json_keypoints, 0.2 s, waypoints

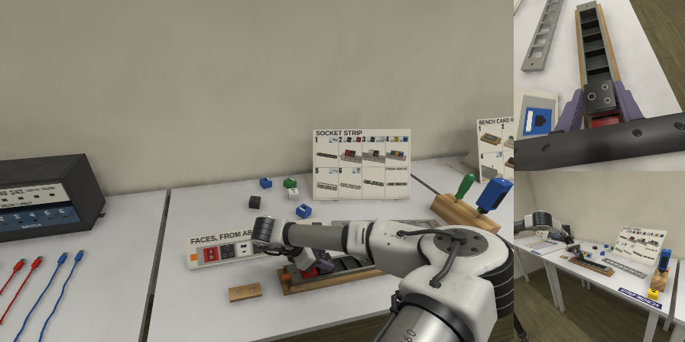R 648 -301 76, -1 -78 -63, -100 1 1, 43. Base. Camera 258 -19 645, 83 -18 -53, -21 -98 0
{"arm": {"points": [649.7, -208.2, 151.5, 679.4, -301.9, 75.9, 616.5, -301.0, 76.3]}, "base": [0.0, 0.0, 0.000]}

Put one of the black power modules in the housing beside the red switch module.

{"arm": {"points": [649.1, -206.5, 146.7, 674.5, -300.5, 71.8, 621.6, -300.3, 72.2]}, "base": [-0.1, -0.1, 0.000]}
